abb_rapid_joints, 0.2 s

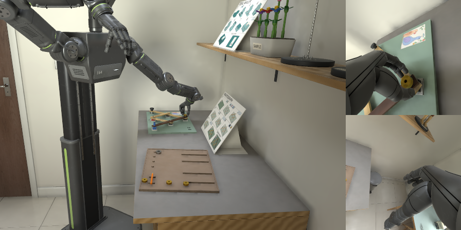R joints -1 122 23 116 -74 62 -140, 453 -304 582, 0 0 -100, 100 0 0, 81, tips 13 -10 103, 18 89 104, 3 90 105, -11 90 102, -24 88 86. L joints 35 30 88 38 -74 -73 97, 217 691 62, 0 0 -100, 94 -34 0, 32, tips 12 -17 104, 20 -61 105, 5 -61 105, -9 -34 55, -18 -33 50. Torso joints 916. Base. Camera 1067 -1019 657, -46 83 -30, 87 50 3
T_ROB_R: MoveAbsJ [-1.5,122.4,23.3,116.3,-74.4,62.3,-140.5], vmax, fine, tool0;
T_ROB_R: g_MoveTo 80.6;
T_ROB_R: Set_thumb [12.6,-10.4,103.3];
T_ROB_R: Set_index [17.7,89.0,104.3];
T_ROB_R: Set_middle [3.3,89.6,105.3];
T_ROB_R: Set_ring [-10.5,89.9,102.2];
T_ROB_R: Set_little [-23.7,87.8,85.8];
T_ROB_L: MoveAbsJ [35.1,29.7,87.6,37.5,-74.5,-72.8,97.1], vmax, fine, tool0;
T_ROB_L: g_MoveTo 31.6;
T_ROB_L: Set_thumb [12.5,-17.0,104.4];
T_ROB_L: Set_index [19.7,-61.4,105.2];
T_ROB_L: Set_middle [5.3,-61.1,105.3];
T_ROB_L: Set_ring [-8.5,-33.6,55.3];
T_ROB_L: Set_little [-18.1,-32.9,50.1];
Set_torso [915.9];
Set_base [0.0,0.0,0.0];

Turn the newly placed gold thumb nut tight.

T_ROB_R: MoveAbsJ [-1.6,122.5,23.3,116.2,-74.3,62.3,-140.4], vmax, fine, tool0;
T_ROB_L: MoveAbsJ [35.2,30.0,87.6,37.0,-74.5,-72.9,97.1], vmax, fine, tool0;
T_ROB_L: g_MoveTo 32.0;
T_ROB_L: Set_thumb [12.4,-17.1,104.4];
T_ROB_L: Set_middle [4.7,-61.1,105.2];
T_ROB_L: Set_ring [-8.5,-33.6,55.4];
T_ROB_L: Set_little [-17.8,-32.9,50.2];
